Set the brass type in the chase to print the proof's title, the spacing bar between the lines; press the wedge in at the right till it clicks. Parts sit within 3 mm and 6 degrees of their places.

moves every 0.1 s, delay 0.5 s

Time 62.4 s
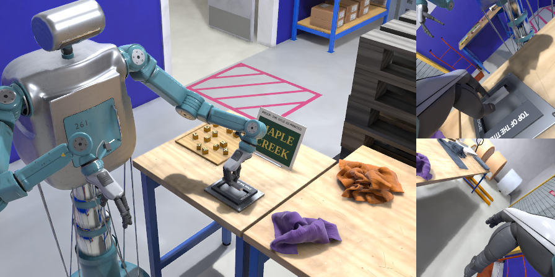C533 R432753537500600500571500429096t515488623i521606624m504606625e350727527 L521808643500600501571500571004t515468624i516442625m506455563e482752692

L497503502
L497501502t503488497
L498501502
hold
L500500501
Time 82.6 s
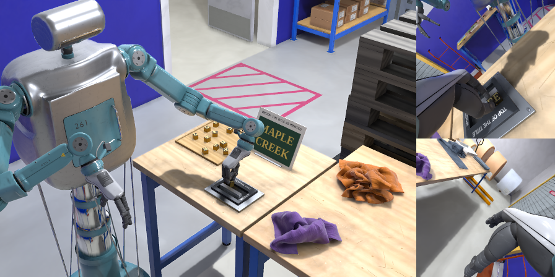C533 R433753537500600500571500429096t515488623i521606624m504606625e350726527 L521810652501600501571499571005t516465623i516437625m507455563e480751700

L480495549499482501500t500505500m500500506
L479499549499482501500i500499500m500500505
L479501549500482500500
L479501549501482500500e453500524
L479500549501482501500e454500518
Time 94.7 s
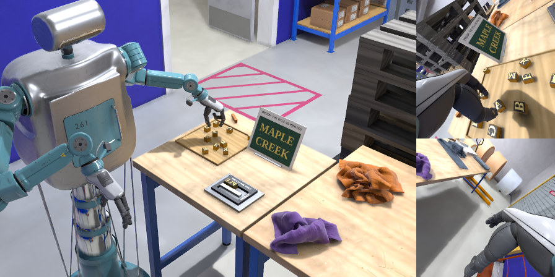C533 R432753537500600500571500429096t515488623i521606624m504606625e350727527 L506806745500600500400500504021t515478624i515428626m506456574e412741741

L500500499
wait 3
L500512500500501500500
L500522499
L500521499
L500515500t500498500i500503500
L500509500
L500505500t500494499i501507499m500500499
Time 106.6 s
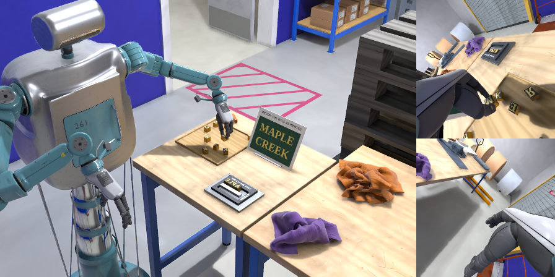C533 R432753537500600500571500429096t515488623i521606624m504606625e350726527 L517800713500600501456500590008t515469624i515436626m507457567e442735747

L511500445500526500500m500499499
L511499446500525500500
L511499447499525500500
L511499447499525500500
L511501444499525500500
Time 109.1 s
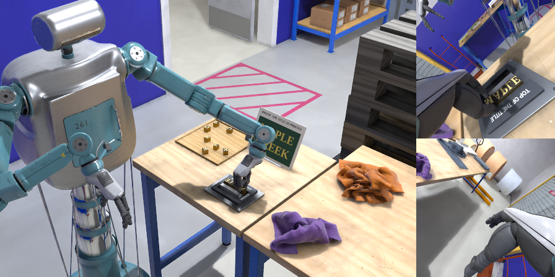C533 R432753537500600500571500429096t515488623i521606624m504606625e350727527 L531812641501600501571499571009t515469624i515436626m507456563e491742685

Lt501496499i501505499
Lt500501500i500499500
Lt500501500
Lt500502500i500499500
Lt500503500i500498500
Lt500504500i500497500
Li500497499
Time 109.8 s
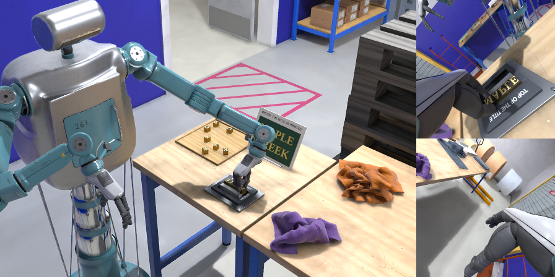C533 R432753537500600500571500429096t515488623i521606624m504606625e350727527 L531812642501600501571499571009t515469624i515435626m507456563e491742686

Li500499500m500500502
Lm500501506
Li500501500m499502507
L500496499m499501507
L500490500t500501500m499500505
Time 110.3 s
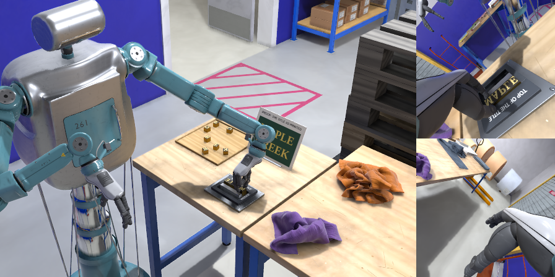C533 R432753537500600500571500429096t515488623i521606624m504606625e350727527 L531812642501600501571499571015t515473624i515431626m507456563e491742686

L499479502500497500500t500504500i500498500m500499504
L498471506500493500500
L495473521499489500500i500498500
L492482538499487500500
L490491548500485501500
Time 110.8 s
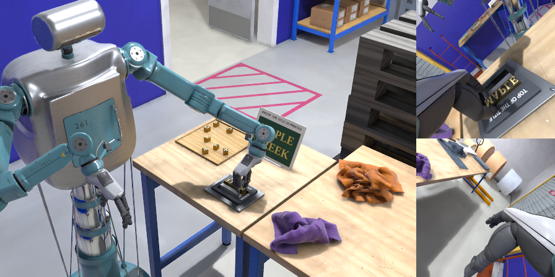C533 R432753537500600500571500429096t515488623i521606624m504606625e350727527 L531811642501600501571499571015t515474624i515431626m506458571e491742687

L489496551500485501500
L489498551499485500500
L489499550500485500500
L489500550500485501500
L489501551500485501500
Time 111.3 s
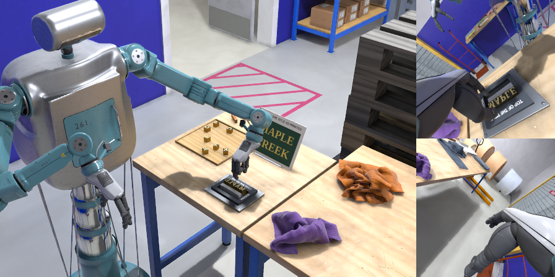C533 R432753537500600500571500429096t515488623i521606624m504606625e350727527 L528800653501600501558499582021t515478624i515428626m506457574e486740711

L489502551500485500500
L489502551500485500500
L489503552501485500500
L489505551501485501500
L492513539501486501500e477502509
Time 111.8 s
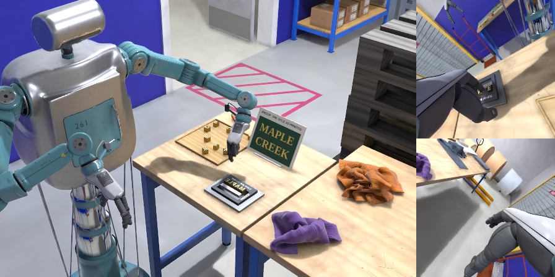C533 R432753537500600500571500429096t515488623i521606624m504606625e350727527 L523799679500600500533500594021t515478624i515428626m506457574e473732735

L495520523500488500500e486505503
L498517510500493500500e493507499
Le497503499
L500501500501500500500
hold
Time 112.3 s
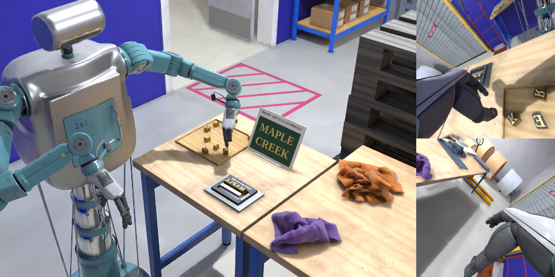C533 R432753537500600500571500429096t515488623i521606624m504606625e350726527 L518800706500600500506500600021t515478624i515428626m506457574e456732744

hold
hold
L500500500
hold
L501499501
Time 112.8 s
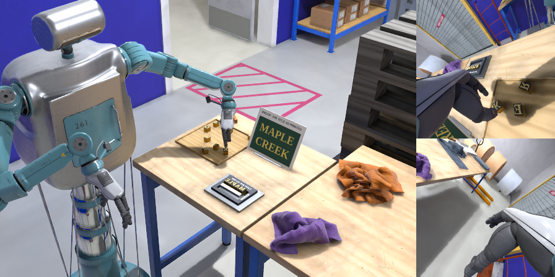C533 R432753537500600500571500429096t515488623i521606624m504606625e350726527 L517806710500600500497500600021t515478624i515428626m506457574e454733744

hold
L500500500
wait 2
L500511500500501500500
L500522500
L500522499500501500500
L500515500t500497500i500504500
L500509500t501496499i501504499
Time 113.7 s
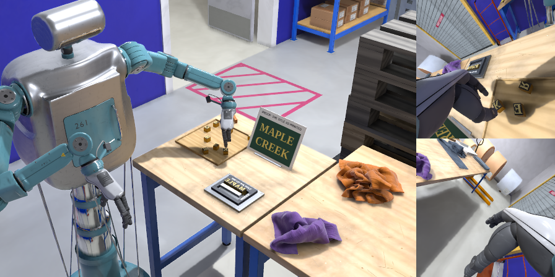C533 R432753537500600500571500429096t515488623i521606624m504606625e350726527 L517806710500600501497499600021t515478624i515428626m506457574e454733744

L500505500t501492499i501508499m500500498
Lt500499500i500502500m500500501
Lt500497500i500504500m500500499
Lt500495499i500506498m500500497
Lt501490498i501510497
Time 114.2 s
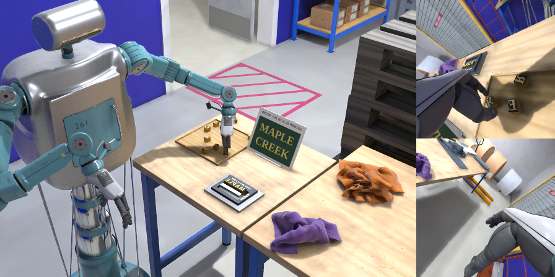C533 R432753537500600500571500429096t515488623i521606624m504606625e350726527 L517814710500600500499500600018t515476624i515431626m506457574e456737741

Lt501490498i501510498m500500497
Li501508498m500500497
L500498500i501509498m500500497
L500487500t500490497i501510497m500500497
L500475498500501500500m500500497
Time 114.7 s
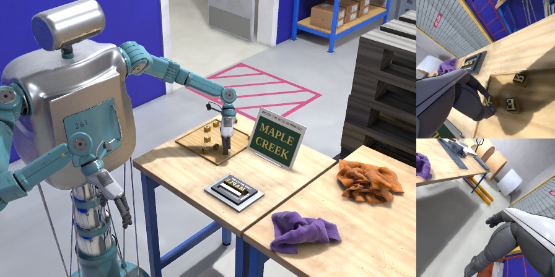C533 R432753537500600500571500429096t515488623i521606624m504606625e350726527 L517815710500600501499499600010t515471624i516437624m506457571e456738741

L499468488500507500500m500500497
L498467476500513500500
L497475463500516500500t501490498m500499498e516487501
L496486454500516501500
L495494450499516501500
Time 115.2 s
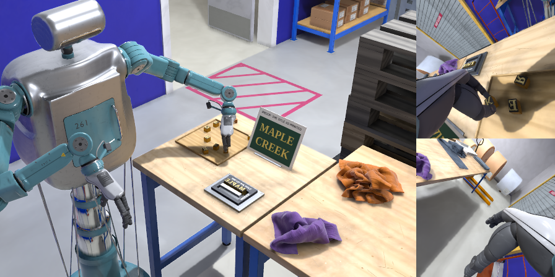C533 R433753537500600500571500429096t515488623i521606624m504606625e350726527 L517810710500600501499499600009t515471624i515437625m507456566e455735743

L496497449499516500500
L496499448500516500500
L496500448500516500500
L495500449499516500500
L495500449499516500500
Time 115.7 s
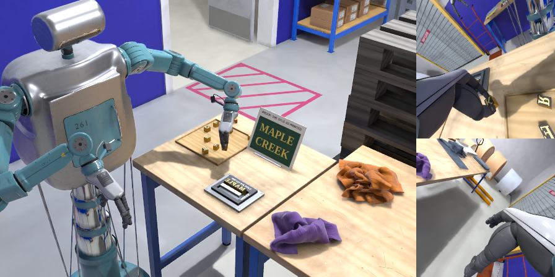C533 R432753537500600500571500429096t515488623i521606624m504606625e350727527 L515799690500600501526499597009t515471624i515437625m507456563e464730741

L495502448499516500500
L496505450499516500500
L498512463500514500500
L499517477500511500500
L499513490499507500500
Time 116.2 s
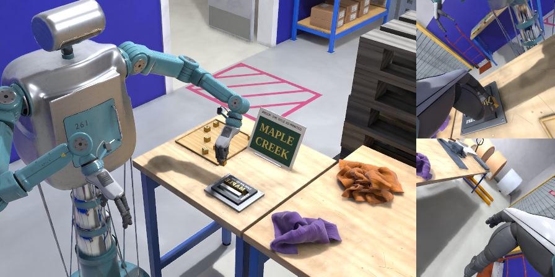C533 R432753537500600500571500429096t515488623i521606624m504606625e350727527 L512799663500600501553499585009t515471624i515437625m507455563e478734728

hold
L500500500
hold
hold
L500505501495500505500
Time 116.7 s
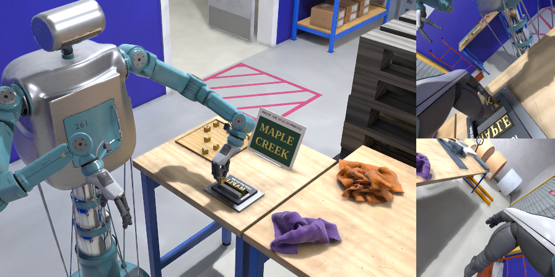C533 R433753537500600500571500429096t515488623i521606624m504606625e350727527 L511805646500600500571500571009t515471624i515437625m507455563e483744711

L501511502490500511500
L502513502489500511500
L503510502492500508500
L502506502497500503500
L502502502501500498500
L502500502503500497500
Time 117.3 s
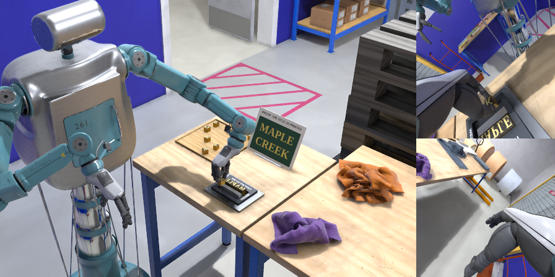C533 R432753537500600500571500429096t515488623i521606624m504606625e350727527 L511807647495600496571507570009t515471624i515437625m507455563e483745709

L502500502503500497500
L501501501504500496500
L499501500506501494500
L497502499507500493500
L496503499508500492500
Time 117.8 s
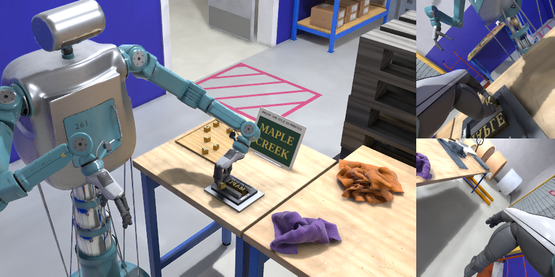C533 R432753537500600500571500429096t515488623i521606624m504606625e350727527 L511810647487598488570518569009t515471624i515437625m507455563e483747706

L496504500
L497504501502500498500
hold
hold
hold
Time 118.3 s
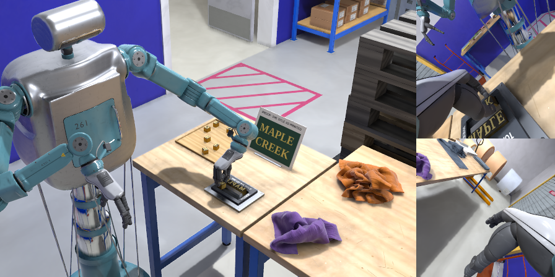C533 R432753537500600500571500429096t515488623i521606624m504606625e350727527 L511811648497600497571504570009t515470624i515437625m507455563e482746709

hold
hold
L499500501
hold
hold
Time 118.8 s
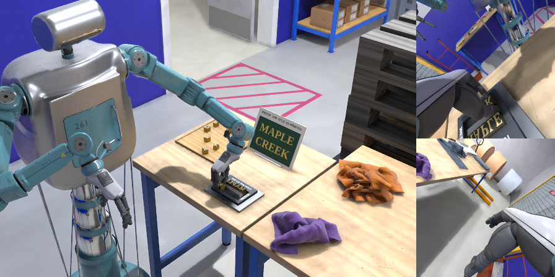C533 R432753537500600500571500429096t515488623i521606624m504606625e350727527 L510813648500600501571500570009t515470624i515437625m507455563e482746709

hold
Lt500495499i501505499
Lt501500500i500501500
Lt500501500i500499500
Lt500502500i500498500
Lt500502500
Li500499500
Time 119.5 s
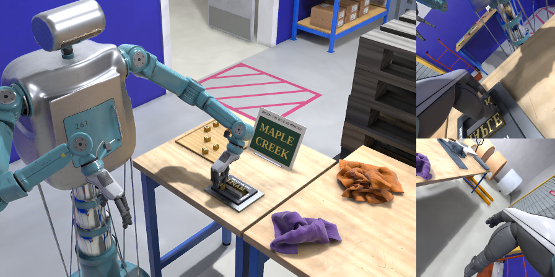C533 R433753537500600500571500429096t515488623i521606624m504606625e350727527 L510813648500600500571500570010t515470624i515436625m507455563e482746709

hold
hold
L500497500t500502500
L500491500
L500482502t500506500i500497500m500500502
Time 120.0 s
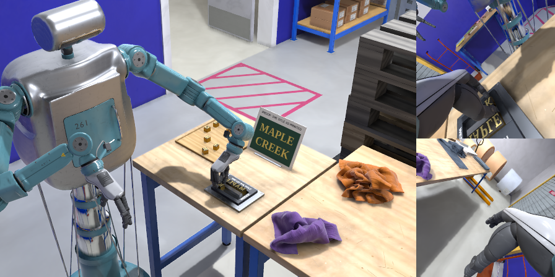C533 R432753537500600500571500429096t515488623i521606624m504606625e350727527 L510813648500600501571500570013t515472624i515434625m507455563e482746710

L500472505500498500500i500496500m500501505
L499471516500497500500t500503500i500496500m500500506
L498479534500496500500i500497500m500500506
L497489547500495501500m500500506
L497495552500495501500m500501504
L497498552500496500500m500500502
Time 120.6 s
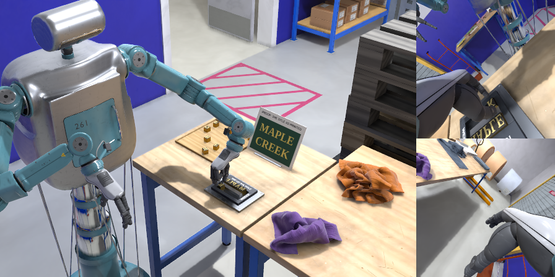C533 R432753537500600500571500429096t515488623i521606624m504606625e350727527 L510807649500600501571499570017t515476624i515432625m507456564e483743713

L497499552500496500500m500500501
L497500553500495500500
L497501553500495500500
L497501553501495500500
L497501553501495501500
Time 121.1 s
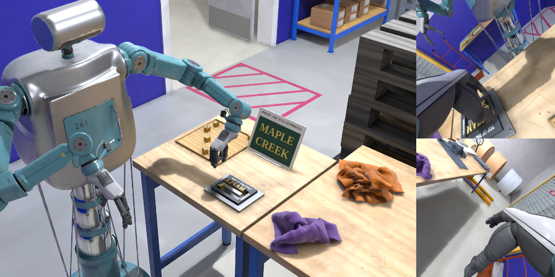C533 R432753537500600500571500429096t515488623i521606624m504606625e350727527 L509799669500600500565500576020t515478624i515428625m507457573e478729732

L497502553501495501500
L496504552501496500500
L497510544501496500500
L498519529501496500500
L499519515
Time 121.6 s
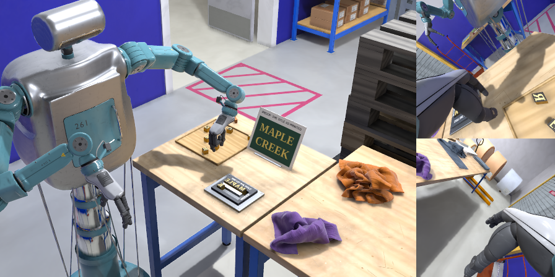C533 R432753537500600500571500429096t515488623i521606624m504606625e350727527 L508799697501600500558500581020t515478624i515428625m507457574e466725743

L500510505e502501498
L500502501500500500500e502497500
hold
hold
hold
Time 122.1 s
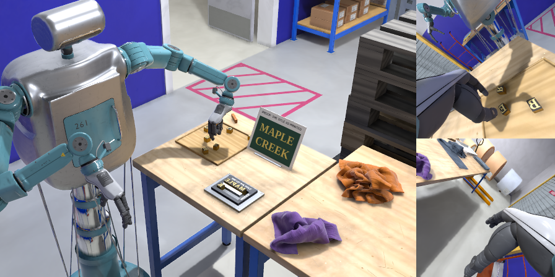C533 R432753537500600500571500429096t515488623i521606624m504606625e350727527 L507804718500600500552500586020t515478624i515428625m507457574e460727745

hold
L501512500
L501522500500499500500
L501521500
L500515500t500498500i500502500
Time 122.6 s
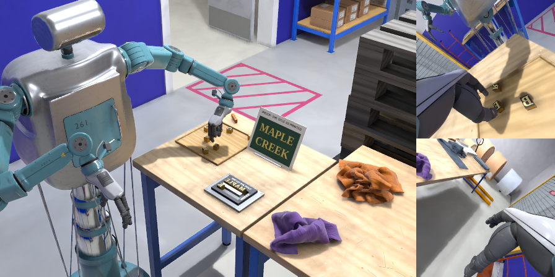C533 R432753537500600500571500429096t515488623i521606624m504606625e350727527 L507806719500600500552500586020t515478624i515428625m507457574e461726745

L500509500
L500505500t501494499i501506499m500500499
Lt500496500i500503500m499500501
Li500504500
Lt500498501m500500501
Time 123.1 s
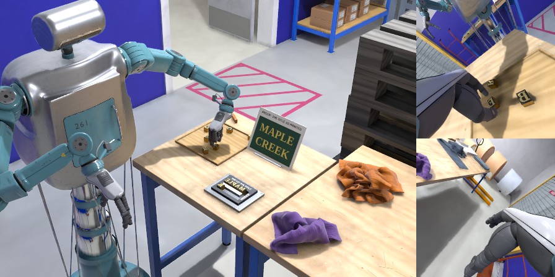C533 R433753537500600500571500429096t515488623i521606624m504606625e350727527 L507814719500600500551500586020t515478624i515429625m507457574e462731742

Lt500497500i500504500
Lt500496500i500504500
Lt500495500i500504500
Lt500498499i500502499
Lt501494498i501506498m500500498
Lt501490497i501510497m500500497
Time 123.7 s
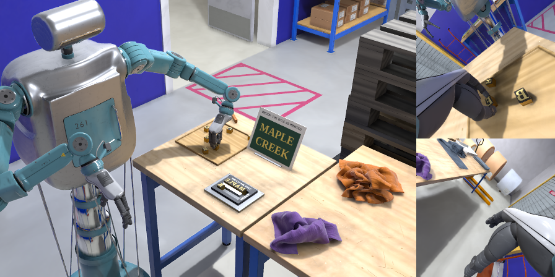C533 R432753537500600500571500429096t515488623i521606624m504606625e350727527 L507815719500600500551500586012t515472624i516434625m506457574e462732741

L500498500t501489497m500500497
L500487500500499500500i502510497m500500497
L500475499500497500500t501489497i502510497m500500497
L500472496500488500500m500500497
L500474491500478500500m500500497
L501479482500471500500e470503510
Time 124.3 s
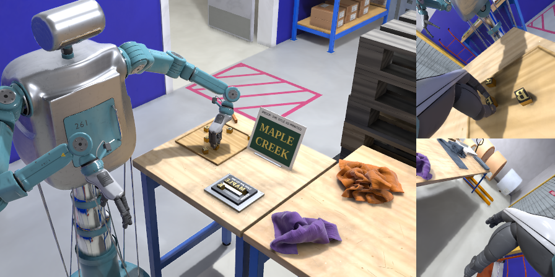C533 R432753537500600500571500429096t515488623i521606624m504606625e350727527 L507815719500600500551500586009t515470624i515436625m507457572e462732742

L503484473500467500500m500500497e466514504
L504490468499466500500e466520499
L504494466499466500500m500500497e472516498
L503498466500466500500
L503499466500466500500
